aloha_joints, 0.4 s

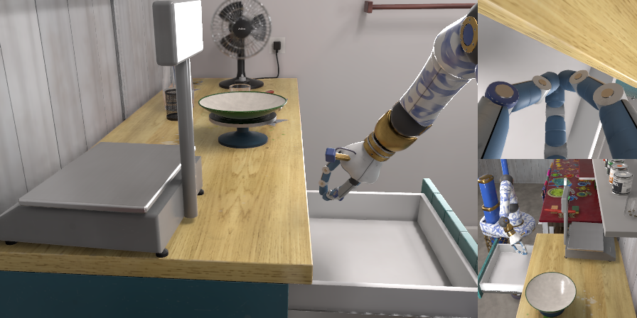R joints 56 24 -10 105 59 39 -33, 412 -435 16, 61 -15 -78, 17 -93 32, 0, tips 0 -6 146, 7 4 149, -4 0 146. Torso joints 443. Camera 205 489 438, 39 -86 -34, -91 -41 -2
[0.973, 0.420, -0.168, 1.833, 1.025, 0.686, -0.585, 0.00, 0.000, -0.006, 0.146, 0.007, 0.004, 0.149, -0.004, 0.000, 0.146, 0.443]

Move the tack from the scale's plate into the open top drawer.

[0.992, 0.422, -0.165, 1.849, 1.041, 0.686, -0.620, 0.06, 0.000, -0.015, 0.147, 0.012, 0.007, 0.147, -0.013, 0.006, 0.147, 0.443]
